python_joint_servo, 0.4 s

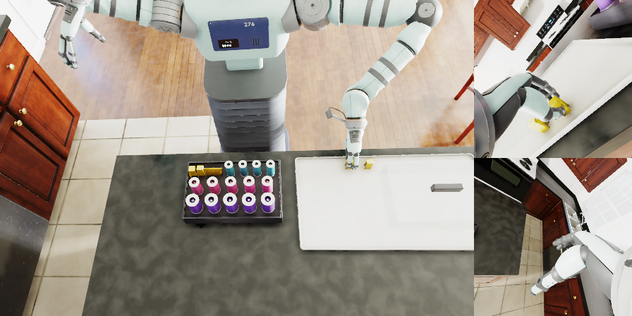R joints 150 100 -93 114 -143 149 -171, 327 -356 466, 0 0 -100, 83 -56 0, 81, tips 13 -10 103, 18 89 104, 3 90 105. L joints 62 94 -92 129 18 -51 115, 436 340 37, 26 0 -97, -97 0 -26, 18, tips 13 -23 104, 18 -54 105, 3 -54 105. Torso joints 303. Base. Camera 952 82 1046, -47 -9 -88, -2 100 -10
right.servo_j([2.618, 1.746, -1.618, 1.989, -2.489, 2.594, -2.976])
right.gripper.move(0.081)
right.move_thumb(0.013, -0.010, 0.103)
right.move_index(0.018, 0.089, 0.104)
right.move_middle(0.003, 0.090, 0.105)
left.servo_j([1.079, 1.636, -1.599, 2.259, 0.306, -0.882, 2.016])
left.gripper.move(0.018)
left.move_thumb(0.013, -0.023, 0.104)
left.move_index(0.018, -0.054, 0.105)
left.move_middle(0.003, -0.054, 0.105)
torso.move(0.303)
base.move(0.000, 0.000, 0.000)

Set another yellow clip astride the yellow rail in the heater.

left.servo_j([1.087, 1.645, -1.597, 2.266, 0.321, -0.881, 2.004])
left.gripper.move(0.000)
left.move_thumb(0.013, -0.029, 0.103)
left.move_index(0.018, -0.050, 0.104)
left.move_middle(0.003, -0.050, 0.105)
